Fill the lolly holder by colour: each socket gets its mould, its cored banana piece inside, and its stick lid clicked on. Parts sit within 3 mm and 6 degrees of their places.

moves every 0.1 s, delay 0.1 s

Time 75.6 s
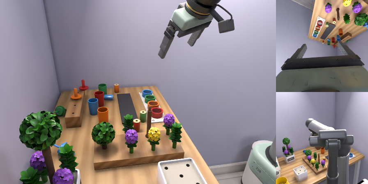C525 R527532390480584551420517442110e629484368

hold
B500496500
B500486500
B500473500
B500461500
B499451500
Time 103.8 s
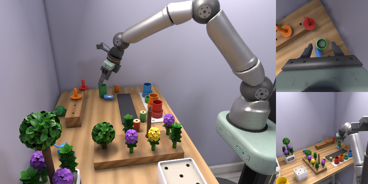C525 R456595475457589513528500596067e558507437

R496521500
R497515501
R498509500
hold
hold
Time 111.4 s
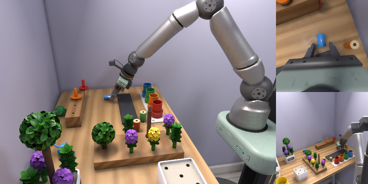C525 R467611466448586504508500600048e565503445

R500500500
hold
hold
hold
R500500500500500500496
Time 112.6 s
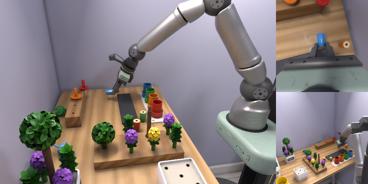C525 R472600467454588513493482598028e571498436

R525481506526482486500
R525484506526482484500
R525485506525482483500
R525486506524482482500
R525486506523483480500
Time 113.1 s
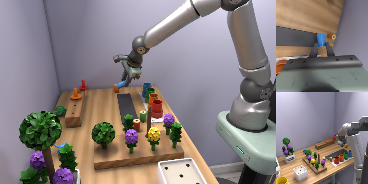C525 R486591470470586542452449571028e577494422

R525486505522483479500
R525486505522483478500
R525486505521485477500
R524487505520486475500
R524488504518486474500
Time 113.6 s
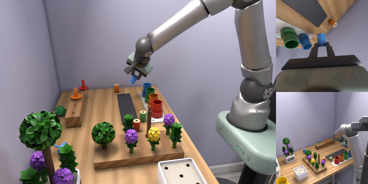C525 R500583473488572568414458529028e582492417

R524490504517487474500
R524494504516488474500
R521500503515490475500
R515507503510494482500
R508512501505497490500
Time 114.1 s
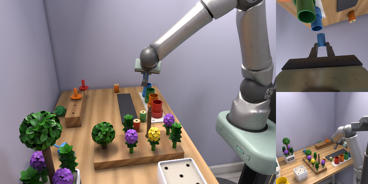C525 R512582475501553585400498503028e580494413

R504508501502499496500
R501503500
hold
hold
R499510500500500502500
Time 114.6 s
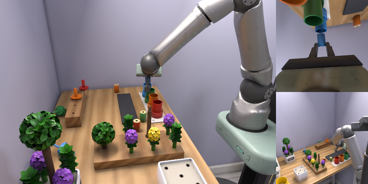C525 R512584475502552586400500502028e579495412

R499520501499500503500
R499522501
R500518500
R500512499
R500505500500500500510
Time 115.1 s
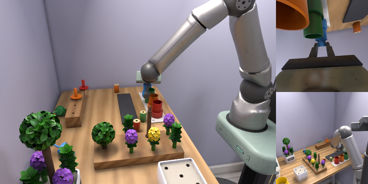C525 R512593475501552585400498502028e573498410

R500501500500500500508
R500500500
hold
hold
hold
R503490498499501501500
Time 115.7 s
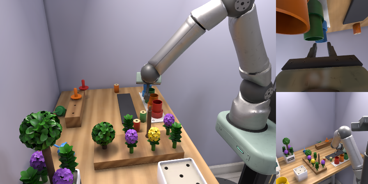C525 R512594475501552585400498502036e573498410

R505480494497502504515
R505478484492505512500
R503481475487508519500
R502488471484511522500
R499495470482513523500
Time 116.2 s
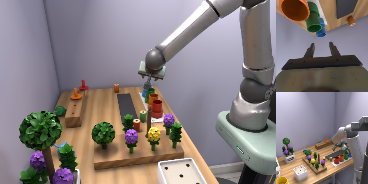C525 R514584465495567574405474517051e589490416

R496500469481514522500
R496502470481515520500
R496504470480515519500
R495505469480516519500
R495505469479517517500
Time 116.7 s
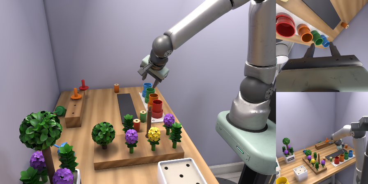C525 R512586446481587546434454560051e599487421

R495505469478517515500
R495505470478517514500
R495505470478518513500
R494507469477518512500
R495509469477518511500
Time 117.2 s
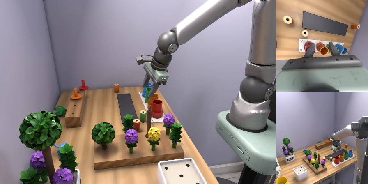C525 R509589429468594516472475593051e603485423

R494514470477517509500
R493518473478515506500
R494517483485511504500
R497514492493505502500
R499508497
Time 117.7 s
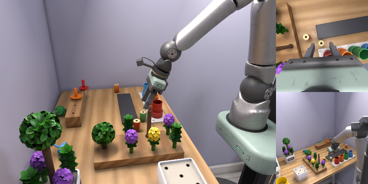C525 R506597419461592498493500600051e600486422

hold
hold
R500500500
R500502500
R499509500
R498516500
